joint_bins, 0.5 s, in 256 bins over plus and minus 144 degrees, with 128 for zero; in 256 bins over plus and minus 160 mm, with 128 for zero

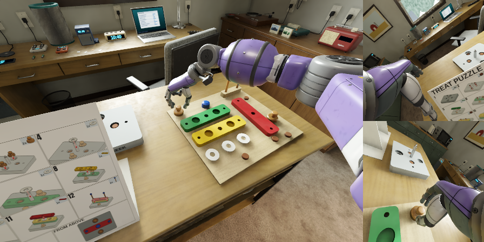R joints 108 54 -83 79 103 -53 -35, 603 -244 54, 0 0 -100, 62 79 0, 35, tips 15 21 124, 23 72 125, 6 71 125, -10 40 66. L joints 142 82 -70 105 89 -95 23, 453 398 347, 0 0 -100, -100 0 0, 96, tips 15 12 123, 21 -106 124, 4 -106 125, -13 -107 122. Torso joints 361. Base. Head -27 45. Camera 178 -37 442, 62 -32 -71, -46 -89 0

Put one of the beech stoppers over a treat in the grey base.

127 128 128 128 128 129 127 57 128 131 128 128 123 128 128 122 128 128 128 128 128 128 128 128 128 128 128 255 128 128 128 128 128 128 128 128 128 128 128 128 128 128 128 128 128 128
